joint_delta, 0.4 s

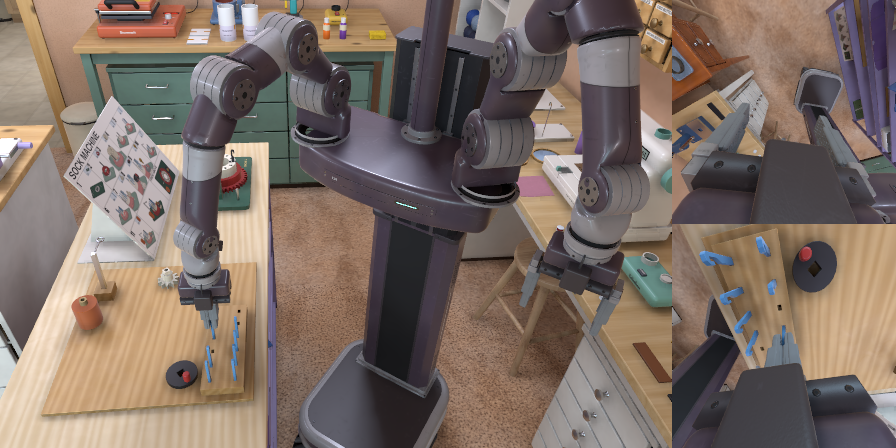R joints 4 41 48 75 -1 16 -41, 432 -214 904, 0 0 -100, 61 -79 0, 4. L joints 43 11 8 128 0 33 -43, 273 389 1153, 0 0 -100, 0 -100 0, 94. Torso joints 868. Base. Camera 924 372 1738, -68 -40 -62, -53 85 3

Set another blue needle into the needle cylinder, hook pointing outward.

R509430502551501516516496 L500500500501500500500500 B500500500
